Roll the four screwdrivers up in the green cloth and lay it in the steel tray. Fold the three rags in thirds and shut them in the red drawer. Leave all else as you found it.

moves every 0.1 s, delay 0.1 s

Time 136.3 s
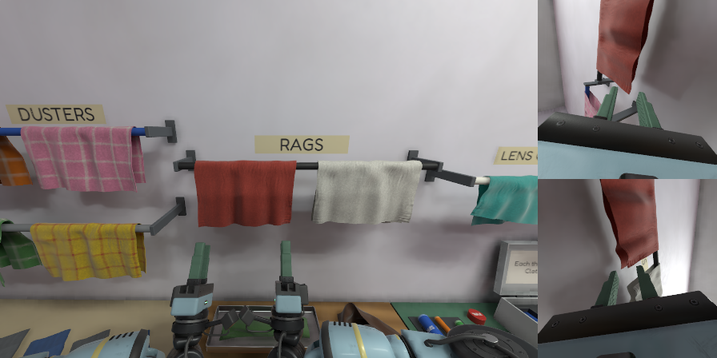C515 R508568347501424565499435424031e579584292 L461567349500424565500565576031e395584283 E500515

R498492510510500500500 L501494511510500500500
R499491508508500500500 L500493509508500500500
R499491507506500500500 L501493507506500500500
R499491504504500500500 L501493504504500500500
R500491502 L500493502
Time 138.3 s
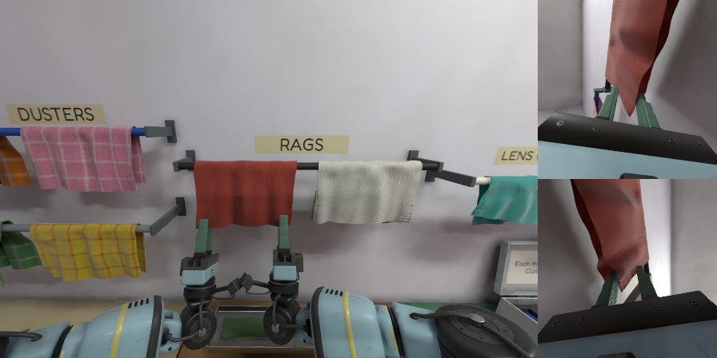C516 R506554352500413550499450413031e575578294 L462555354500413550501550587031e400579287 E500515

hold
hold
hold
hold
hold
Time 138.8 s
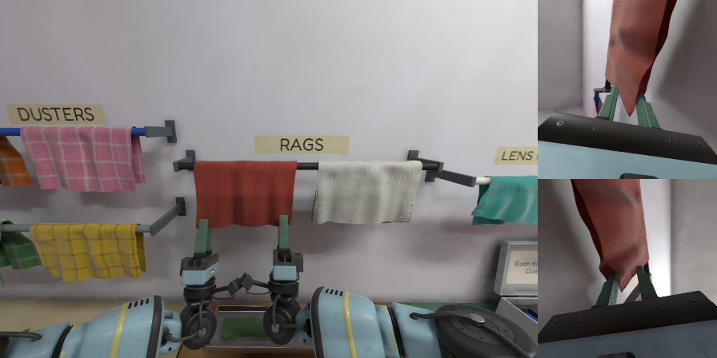C516 R506554352500413550499450413031e575578294 L462555354500413550501550587031e400579287 E500515

R500500500500500500493 L500500500500500500493
hold
R500499500
hold
hold
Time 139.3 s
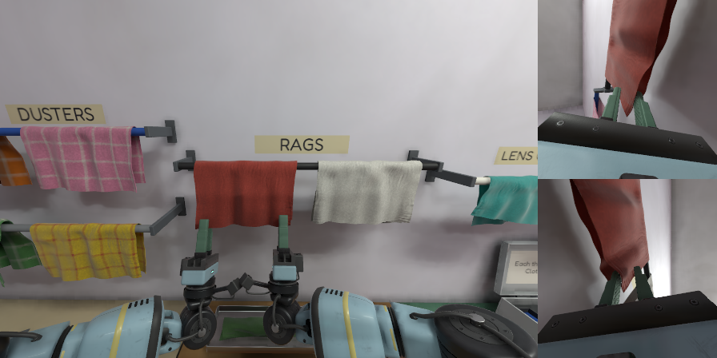C516 R506554352500413550499450413024e575578294 L462555354500414550501550586024e400579287 E500515

R500500500500500500491 L500499501500500500491
hold
hold
R500500500500500500485 L500500500500500500485
hold
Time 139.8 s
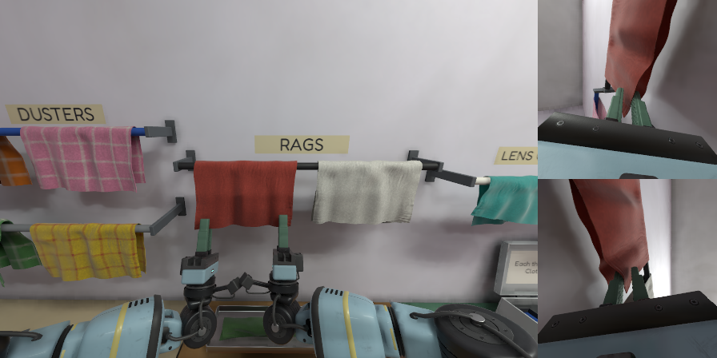C516 R506553352500413550499450413015e575578294 L462555355500413550501550587015e400579287 E500515

hold
hold
hold
hold
hold
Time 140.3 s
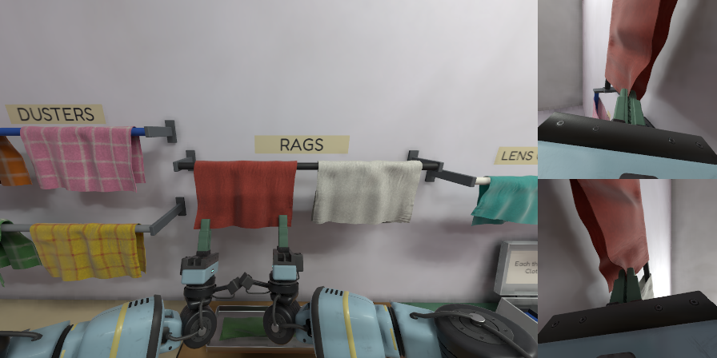C516 R506553352500413550499450413002e575578294 L462555355500413550501550587002e400579287 E500515

hold
hold
R500500497496500500500 L500500496496500500500
R500501493492500500500 L500501492492500500500
R500501490489500500500 L500501489489500500500
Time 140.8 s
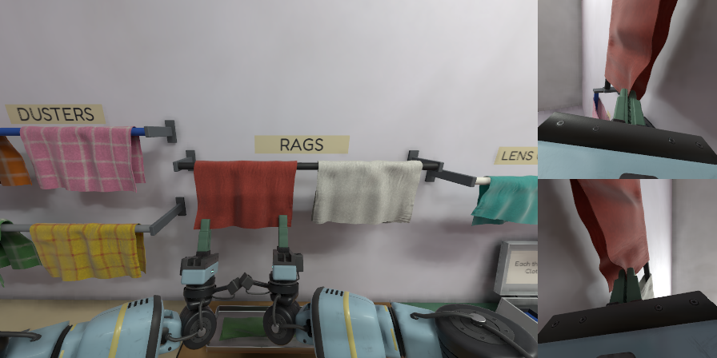C516 R506553351500415553499447415002e577578294 L462555353500416554500554584002e397579286 E500515

R500502488487500500500 L500501489487500500500
R500502487485500500500e513498498 L499500488485500499500
R500503487483500501500e511497499 L499500487483500500500
R500502486482500501500 L499500486483500500500e485492492
R500502485482500500500 L499500486483500500500e488491493
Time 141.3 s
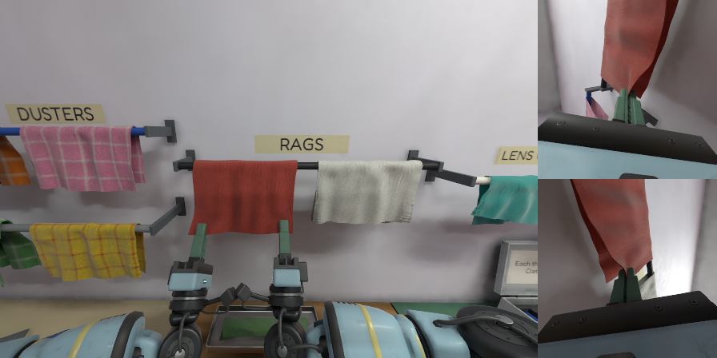C516 R507554345501433574499426433002e583577292 L461555347501433574500574567002e389576281 E500515

R501502485482500500500 L500500486482500500500e490491494
R500504486482500501500 L500501486482500500500e491492495
R499503486483500501500 L500501485482500500500e494491497
R499502486484500500500 L499501486483500500500
R500502486484500500500 L500501488484500500500
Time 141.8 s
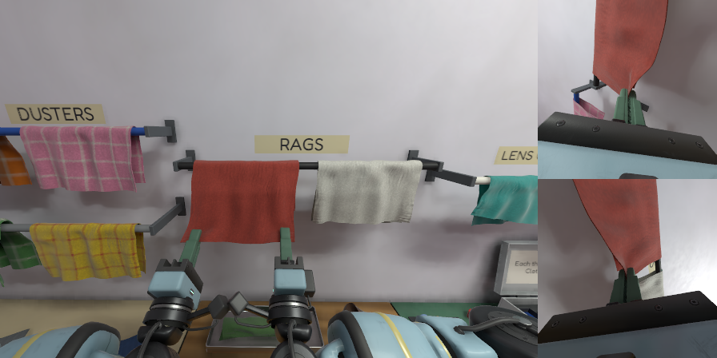C516 R507555338500457591500409457002e585577292 L461555340501458591500591542002e385573279 E500515

R500502488485500500500 L500501489486499500500
R500502490488500500500 L500501490488499500500
R500501492490501500500 L500500492490500500500
R500501495494501500500 L500500496494500500500
hold
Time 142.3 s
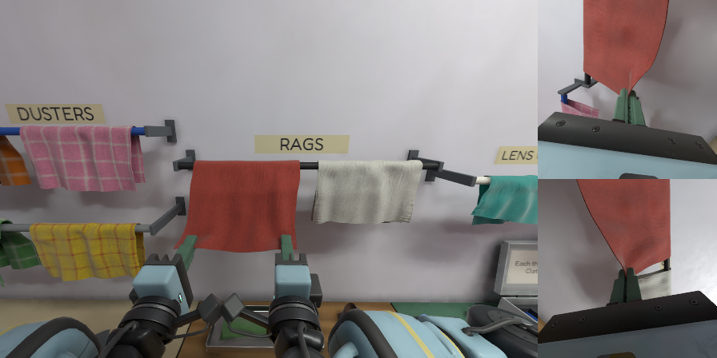C516 R507556331501481598499402481002e583577293 L461556334501481598500598519002e384569279 E500515

L500501500
hold
hold
B495500500
B483500500
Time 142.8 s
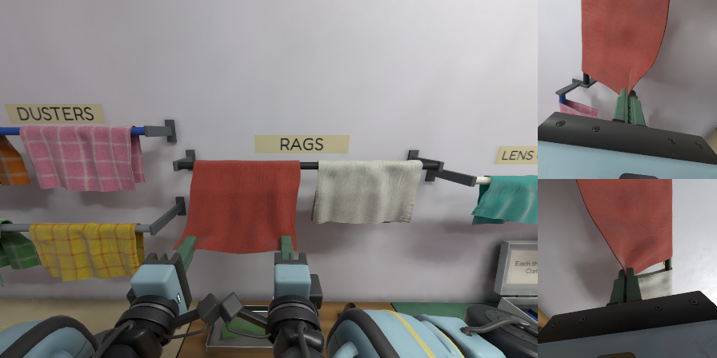C516 R507556331501482598499402482002e582577292 L461556333501482598500598518002e384569278 E500515

B467500500
B454500500
B446500500
B446500500
B451500500
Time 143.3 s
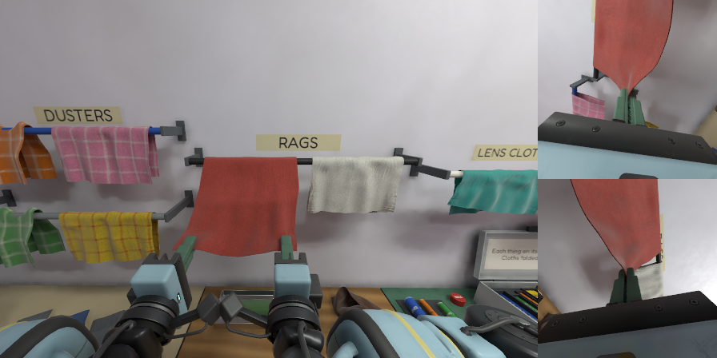C515 R507556331501482598499402482002e582577293 L461556333501482598500598518002e384569279 E500515

B462500500
B477500500
hold
hold
hold
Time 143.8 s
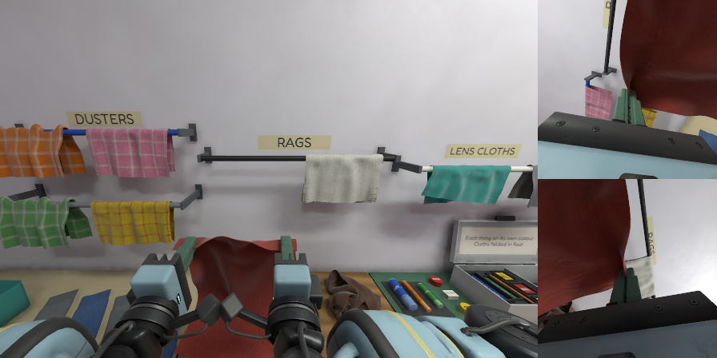C515 R507556331501482598499402482002e582577294 L461556333501482598500598518002e384569280 E500515

hold
hold
hold
hold
hold
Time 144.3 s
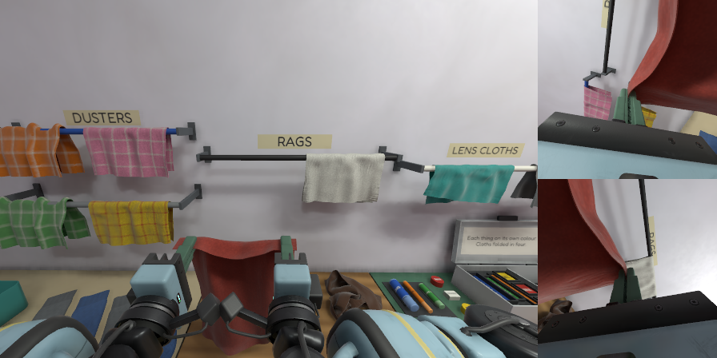C515 R507556331501482598499402482002e582577293 L461556333501482598500598518002e384569279 E500515

E503507
E510530
E519560
E527584
E528588
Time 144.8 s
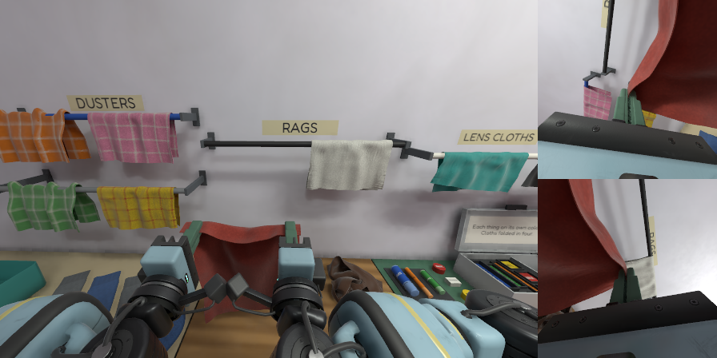C521 R510554331504482598499402482002e584574290 L465554334504482598500598518002e386567283 E502521

E522569
hold
hold
hold
hold
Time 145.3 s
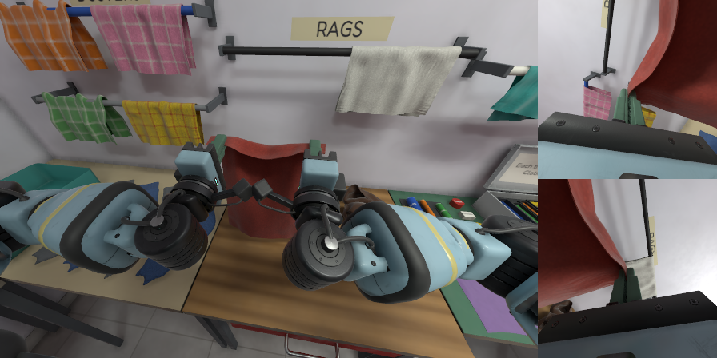C540 R521546330515482597497402483002e591567282 L476546339514482597502598517002e392559296 E508540

hold
hold
hold
hold
R497502512494500501500 L497502512494500501500
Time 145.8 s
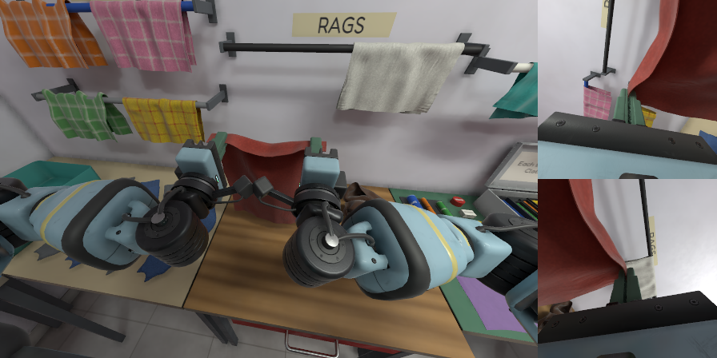C541 R521546330515482597497402483002e591567281 L477546339515482597502598517002e392559296 E508540

R495505524488500502500 L494504523488500502500
R493507526486500502500 L492506525486500502500
R493508522486500502500 L492507521486500502500
R494508518487500502500 L493508517487500501500
R494508515487500502500 L493508514487500501500
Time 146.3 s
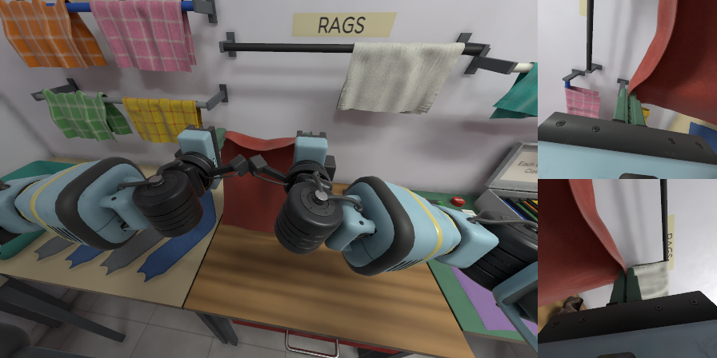C541 R519549341516503599500400503002e585567283 L473548349515503599499600497002e389555294 E508540

R494510512487499502500e491497503 L493509511487500502500e495490497
R495511509488500502500e492497503 L494510509488500502500e496490498
R496511506488500502500 L495512506488500502500
R496512504488500502500 L496512504488500502500
R498511503489500502500 L497511503488500502500
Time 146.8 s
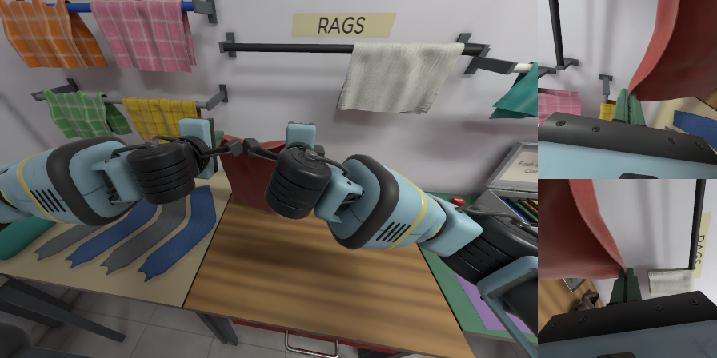C541 R516554346515524596503403524002e581566285 L470553354514524596496597476002e387552293 E508540

R498512501489500502500 L498512501489500501500
R499513497490500502500 L499513497490500501500
R499515492490500501500 L499514492490500501500
R498517486490500501500 L498516486490500502500
R497518481491500501500 L497517481491500502500
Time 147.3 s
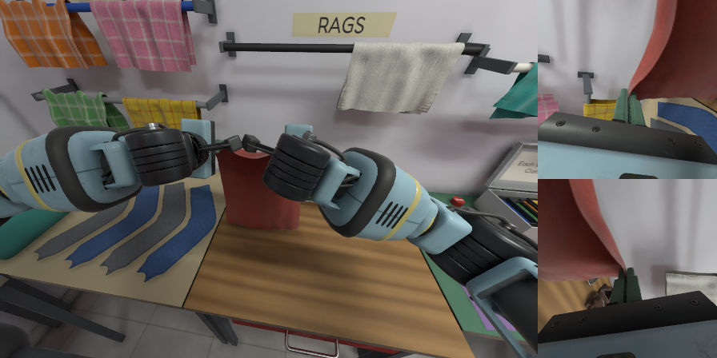C541 R515562345514544589506410544002e578569285 L469561353513544589493590456002e387551293 E508540

R496519477491500502500 L496519477491500501500
R496519475491500502500 L496520474491500501500
R496520475491500501500 L496520474490500501500e497500497
R496520476490500501500e500499500 L497520475490500501500e497499498
R496520477489501502500e507485503 L497520477489500502500
